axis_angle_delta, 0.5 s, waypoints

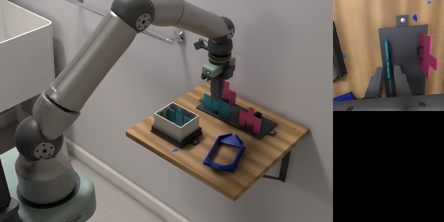R 615 -112 78, 0 0 -100, 100 1 0, 18. Base. Camera -418 -851 899, 60 56 -57, 68 -73 0

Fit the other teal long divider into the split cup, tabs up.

position: 0.0 0.0 -0.5; rotation: -0.38 -0.92 0.11 0.1; gripper: 0.0
base: 0.0 0.0 0.0
